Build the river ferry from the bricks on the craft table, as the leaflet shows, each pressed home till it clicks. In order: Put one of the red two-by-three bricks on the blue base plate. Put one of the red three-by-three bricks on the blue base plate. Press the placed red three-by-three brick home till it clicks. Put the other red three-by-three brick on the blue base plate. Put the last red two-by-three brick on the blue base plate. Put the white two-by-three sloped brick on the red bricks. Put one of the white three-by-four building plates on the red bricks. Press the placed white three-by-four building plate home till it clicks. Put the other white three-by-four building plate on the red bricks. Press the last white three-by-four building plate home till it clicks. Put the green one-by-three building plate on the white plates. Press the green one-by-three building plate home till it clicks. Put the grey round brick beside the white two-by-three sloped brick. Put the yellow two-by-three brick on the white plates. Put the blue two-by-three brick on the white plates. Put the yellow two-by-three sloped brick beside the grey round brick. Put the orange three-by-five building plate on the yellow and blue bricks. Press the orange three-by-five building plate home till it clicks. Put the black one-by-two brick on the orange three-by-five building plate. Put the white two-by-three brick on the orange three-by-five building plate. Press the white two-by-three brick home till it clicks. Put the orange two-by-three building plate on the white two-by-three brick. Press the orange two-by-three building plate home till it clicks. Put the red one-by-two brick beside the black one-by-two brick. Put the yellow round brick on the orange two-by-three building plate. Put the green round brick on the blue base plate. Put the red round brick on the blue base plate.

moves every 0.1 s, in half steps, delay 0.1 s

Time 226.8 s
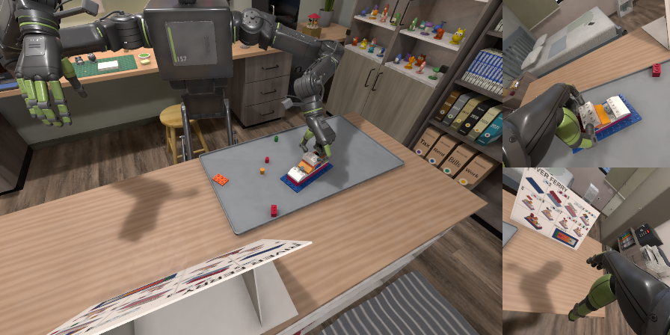C546 R401570363500600500516500401096t515488623i521606624m504606625r487607622l472604602e338559418 L552628386489599491438500578027t517482608i517425608m506455563r490457556l478458551e577580480

hold
L498494501t500502500m500500501r500500501
L500488500m500501505r500502504l500502504
L500480497499500498500i499500499m500501507r500501504l500501503
L511484482506500491500m500501507r500500504
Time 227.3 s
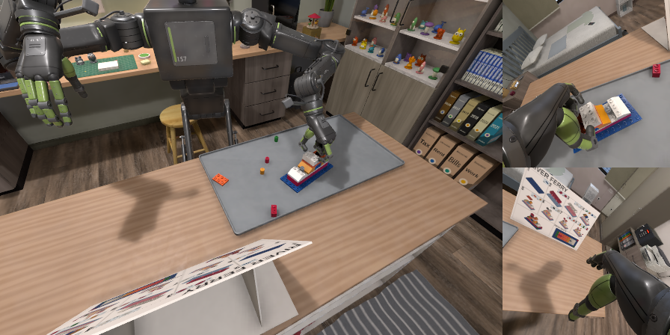C546 R401570364500600500516500401096t515488623i521606624m504606625r487607622l472604602e338559418 L552627386490599491438501578031t516485608i517422608m506457567r490459560l478460554e577580479

L520490467513500485500m500500506r500500504l501502503
L519498468512500486500m500499504r500500503l501502503
L511500482507500490500l501501503
L505504494504500495500r500500502
L501508502m500500501l500500502
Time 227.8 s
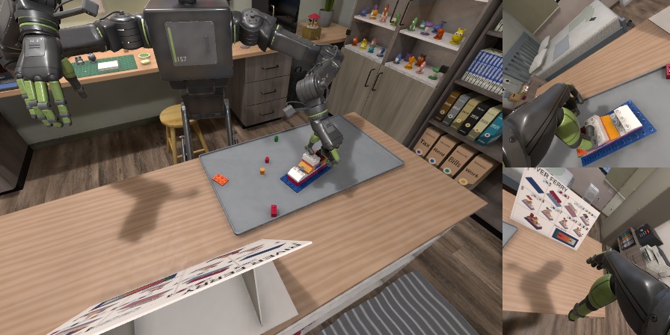C546 R401570363500600500516500401096t515488623i521606624m504606625r487607622l472604602e338559418 L557626380500600500438500579031t516485608i516422607m506456574r490458564l479461558e574583470

L501514504r500501501
L498518504r500501501
L498524504t499500500
L498526504
L499528506t500501500
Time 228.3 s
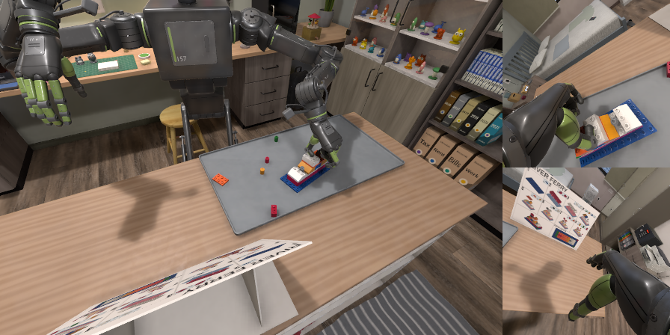C546 R400569364500600500516500401096t515488623i521606624m504606625r487607622l472604602e338559418 L556628380499600499438500578029t515483607i516422607m506456574r490459566l478461559e574584471

L501528504
L500528503t500503501
hold
Lt501504501
L501528504
L501526504t502505501
L501514504
L501500504t502505502
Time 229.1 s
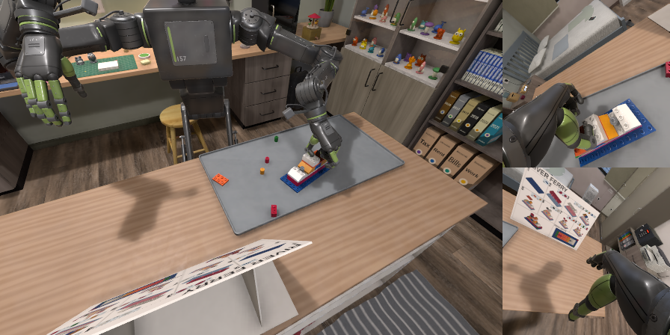C546 R401569364500600500516500401096t515488623i521606624m504606625r487607622l472604602e338560418 L556628380499600499438500579029t515483606i516422607m506456574r490459566l478461559e574584470

L498486504
L491474504t501508504i499498504
L472466503498498497500t499503503
L446466501499496498500t499500502e490500470
L416476499500492500500t499497500e478508449
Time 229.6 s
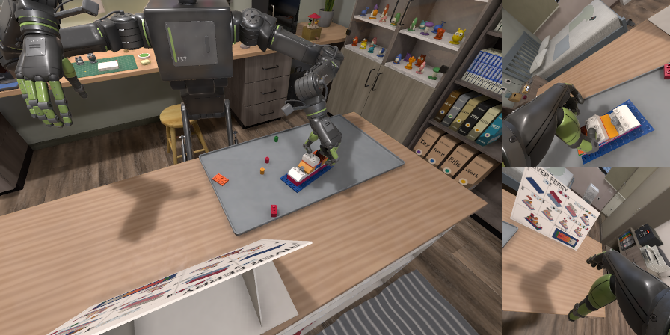C546 R401569364500600500516500401096t515488623i521606624m504606625r487607622l472604602e338559418 L552623381500600499437500578037t516490611i515420611m506456574r490459566l478461559e573583467

L396490496500490500500
L385498494500490500500
L384498496500490500500
L383498499500490500500
L383500499500490500500e425520421
